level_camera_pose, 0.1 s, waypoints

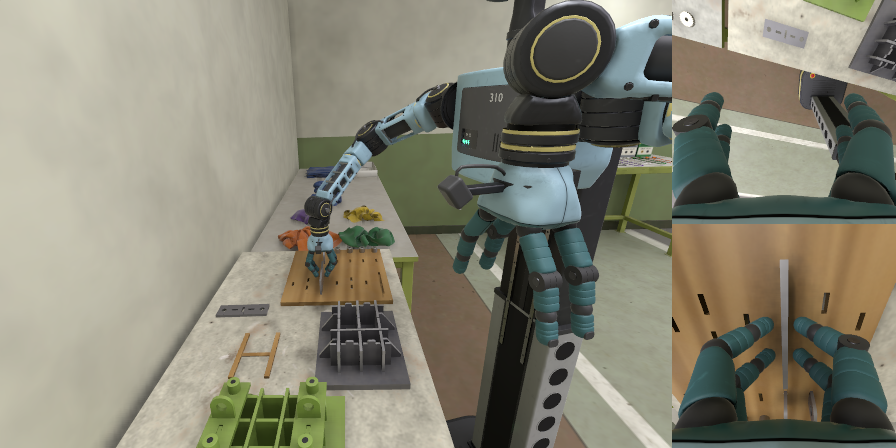R -64 534 998, 0 100 0, -100 0 2, 18, tips 19 -17 131, 19 17 131, -19 17 131, -19 -17 131. L 179 191 306, 0 100 0, -23 0 97, 112, tips 19 66 131, 19 -66 131, -19 -66 131, -19 66 131. Base. Camera 583, -1 35 94, 100 3 0
R484633499500600500400500502018t500500500i500500500m500500500r500500500 L545548326500600500477500597112t500500500i500500500m500500500r500500500 B500500500

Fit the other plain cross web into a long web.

R484635499500600500400500502019i500501500r500499500
